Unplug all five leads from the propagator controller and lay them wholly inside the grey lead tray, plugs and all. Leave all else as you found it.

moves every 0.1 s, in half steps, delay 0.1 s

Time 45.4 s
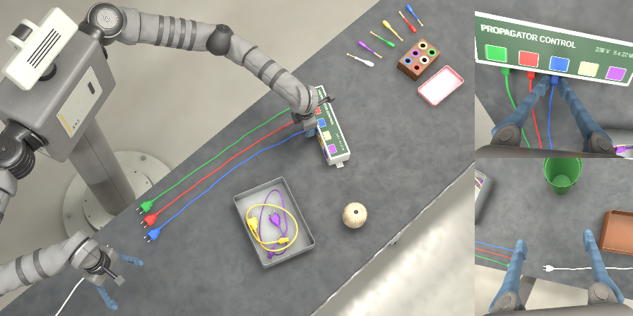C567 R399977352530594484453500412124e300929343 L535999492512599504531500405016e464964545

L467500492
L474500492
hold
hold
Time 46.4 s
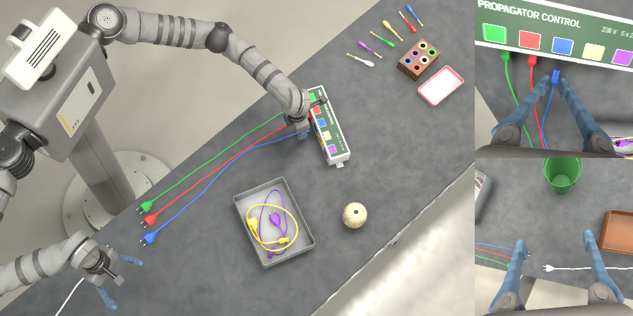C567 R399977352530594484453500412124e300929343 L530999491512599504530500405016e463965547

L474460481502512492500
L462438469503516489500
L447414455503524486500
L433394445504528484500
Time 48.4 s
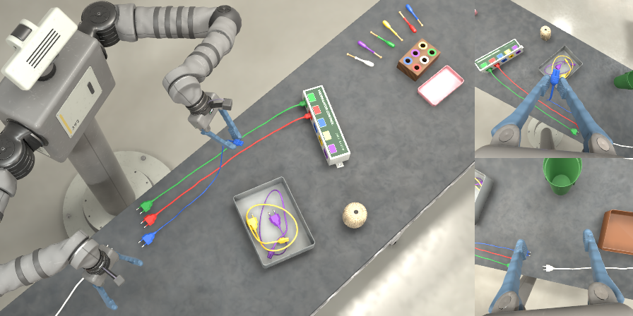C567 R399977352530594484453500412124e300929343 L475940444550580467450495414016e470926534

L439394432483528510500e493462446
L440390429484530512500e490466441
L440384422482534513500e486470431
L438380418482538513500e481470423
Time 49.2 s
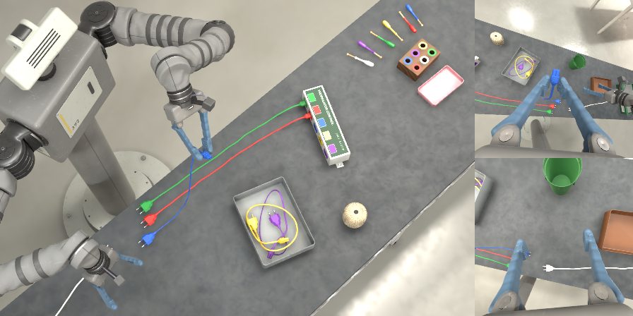C567 R399977352530594484453500412124e300929343 L455903419521578440424474441016e464913511

L396380414489536505500e442434404
L386384417491534501500e431426406
L386390420496534498500e421420410
L391398426501532497500e410414417
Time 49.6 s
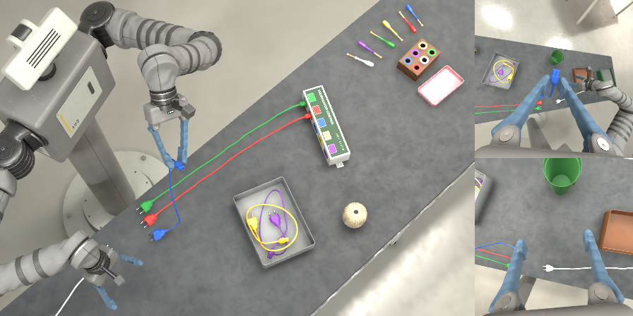C567 R399977352530594484453500412124e300929343 L438885405507575435414471457016e454901496

L406406433508532498500e398406424
L421414440514532496500
L445424452517530497500
L464434461517526497500e370394464
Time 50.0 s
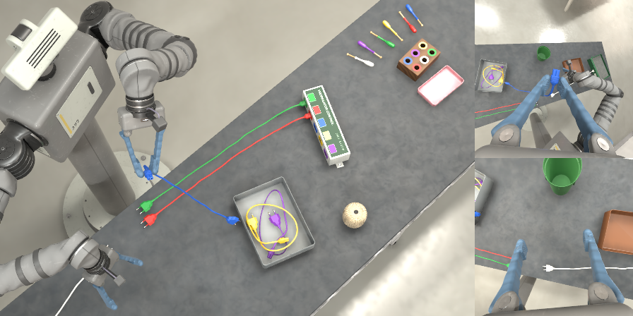C567 R399977352530594484453500412124e300929343 L425870395496580440408474472016e437885484

L491436470505522497500
L517432478487518494500
L550422486467514496500
L586414495453512500500
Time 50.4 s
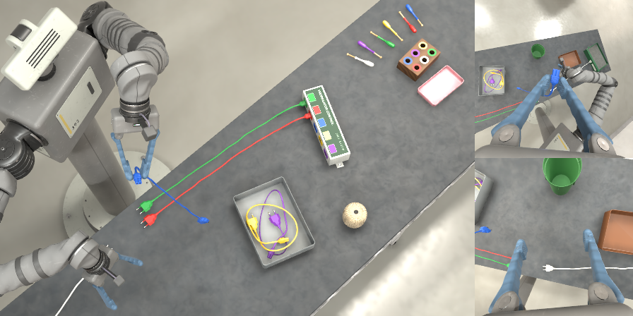C567 R399977352530594484453500412124e300929343 L425860391491579439404476483016e423874482

L617410504447508505500
L638412512443504507500
L651418518443500499500
L655428520445498491500
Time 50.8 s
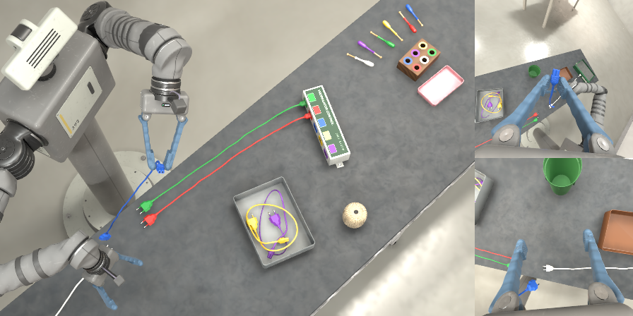C567 R399977352530594484453500412124e300929343 L444847392486559420405470495016e433876489

L655438520451494478500
L651452518460492468500
L645468519467490461500
L636484523473492460500
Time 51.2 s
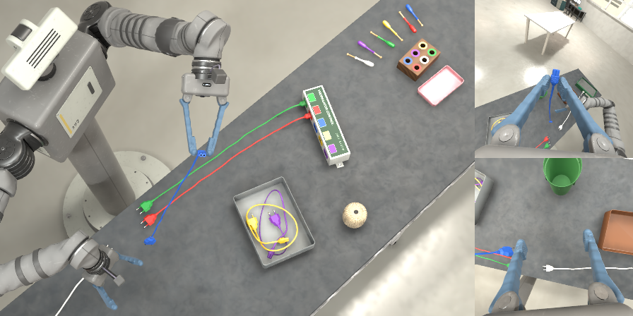C567 R399977352530594484453500412124e300929343 L468838395495540408401483498016e441879495

L625502529479496466500
L612522534484500474500
L599538540491502482500
L589554546497504488500
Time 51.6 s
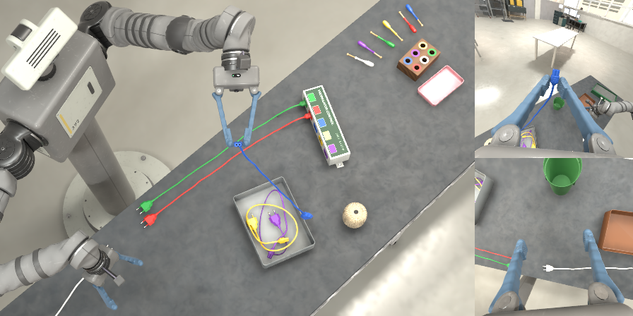C567 R399977352530594484453500412124e300929343 L486840401502531405400499498016e448885499

L581562552505504492500
L577566556509502495500
L574568560513498494500
L572568564517494494500
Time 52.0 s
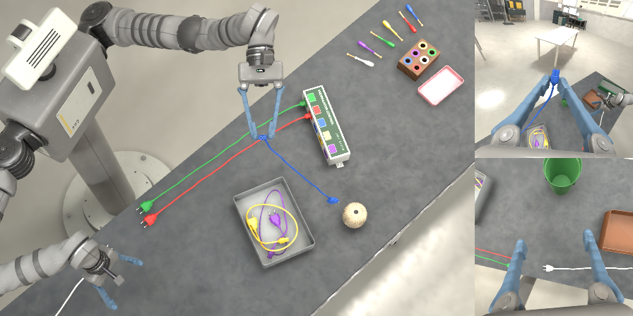C567 R399977352530594484453500412124e300929343 L499850409502533406400503499016e454891504

L568568557519492493500
L561566542520490495500
L553564514514484496500
L543560483503476498500
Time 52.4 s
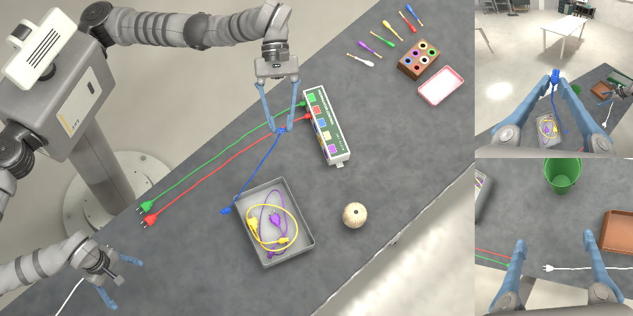C567 R399977352530594484453500412124e300929343 L509860416508542410400507494016e457894507

L529558447493472497500
L514556416486472499500
L505558396484474500500
L495558388484480500500
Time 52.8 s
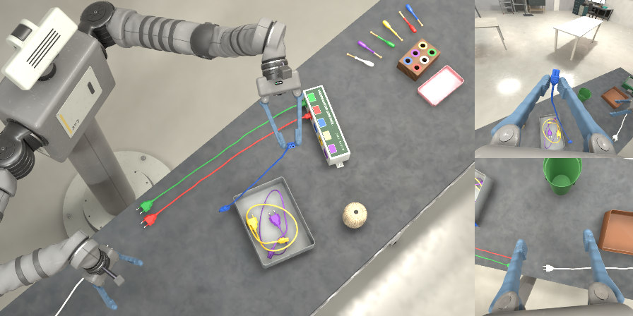C567 R399977352530594484453500412124e300929343 L513869406522538410402506479016e461907505

L493564392486484497500
L490570403489490493500
L488574416491494489500
L490576429494498487500
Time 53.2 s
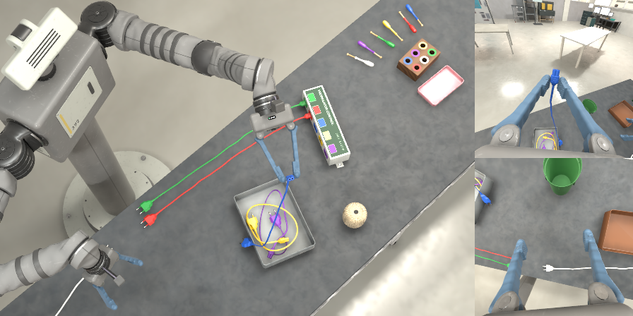C567 R399977352530594484453500412124e300929343 L512880390529532410404507471016e460919498

L488570442496500486500
L491558454499500487500
L492544467
L495528480499500494500
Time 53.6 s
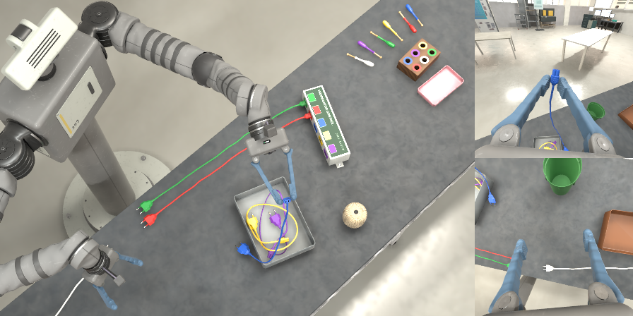C567 R399977352530594484453500412124e300929343 L510890382532529410405514471016e459927495

L497516488
hold
hold
hold
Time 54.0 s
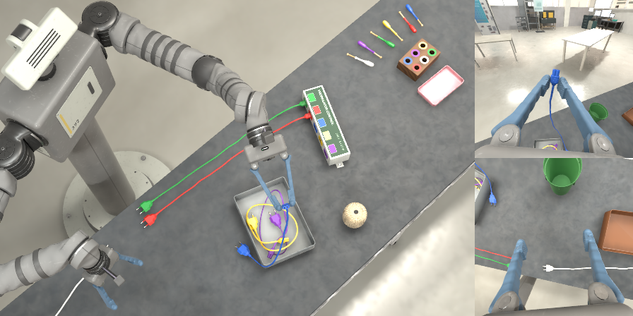C567 R399977352530594484453500412124e300929343 L510892381532528409405515471016e459929495

hold
hold
hold
hold
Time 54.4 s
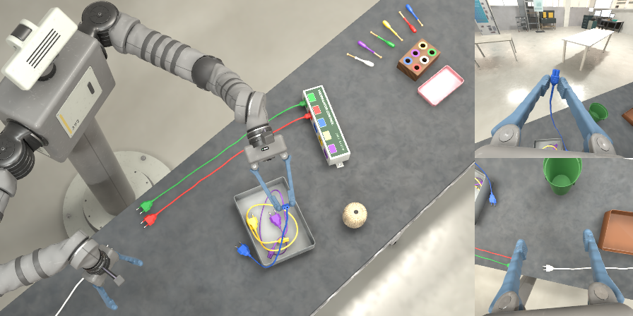C567 R399977352530594484453500412124e300929343 L510892381532528409405515471016e459929495

hold
hold
hold
hold
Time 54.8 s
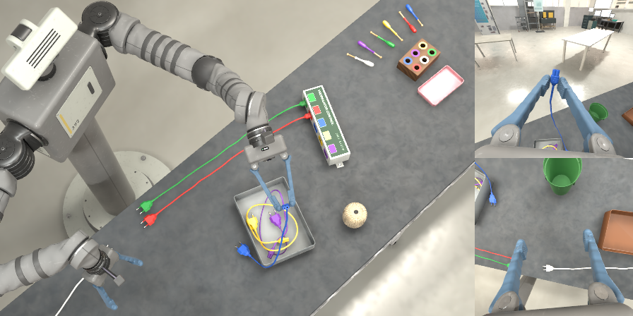C567 R399977352530594484453500412124e300929343 L510892381532528409405515471016e459929495

hold
hold
hold
L491492501
L478482502500498500500
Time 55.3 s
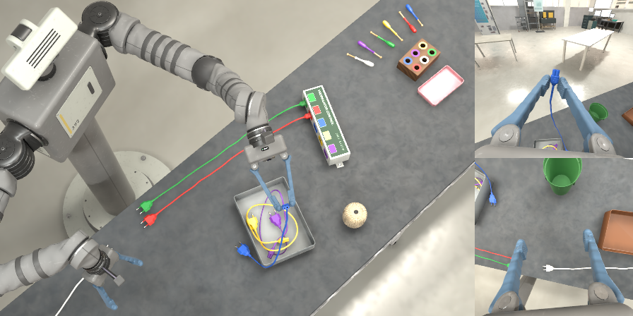C567 R399977352530594484453500412124e300929343 L510892381532528409405515471016e459929495

L457466503497496499500
L437450504496494500500
L413432506493492500500
L395416508492492498500
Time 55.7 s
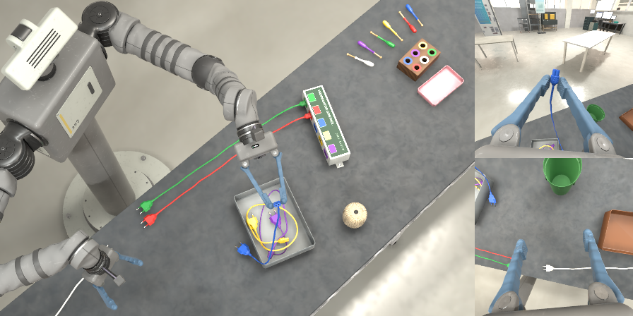C567 R399977352530594484453500412124e300929343 L502885381535526410406514468016e459928495

L387406515492492498500
L390404520492496498500
L405410528495500499500
L420414535498506497500
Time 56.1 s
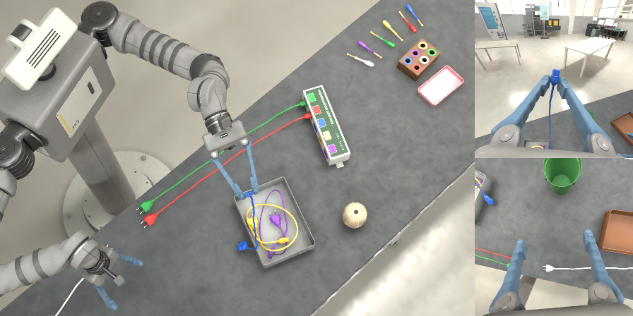C567 R399977352530594484453500412124e300929343 L484870384538521410408514464016e458923493

L439420542500510496500
L454422547500512496500
L470422547500512496500
L481418542498510497500
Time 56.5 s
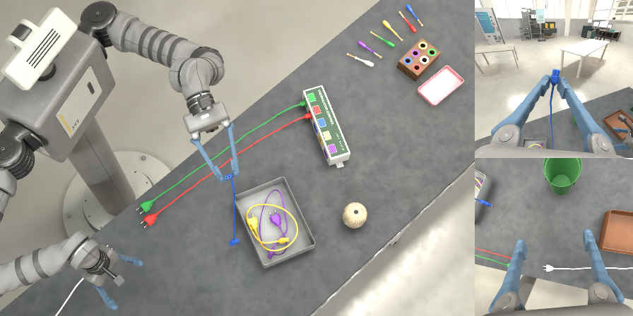C567 R399977352530594484453500412124e300929343 L476858390534520408406516469016e458915496

L496414535495506496500
L507412531492502498500
L519418528489498502500
L531428528487496506500
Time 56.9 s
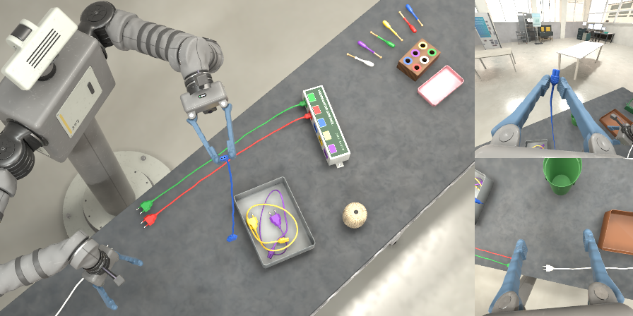C567 R399977352530594484453500412124e300929343 L476845396531517407406516471016e457907497

L542446531486494511500
L551468534487494517500
L561492538487496522500
L565512542490498525500
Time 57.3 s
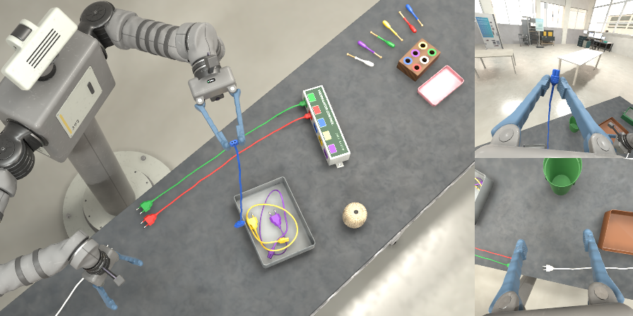C567 R399977352530594484453500412124e300929343 L483838401533513406406506468016e457904500

L571532548496498524500
L576546555501498521500
L578558563508498514500
L577566565514496508500
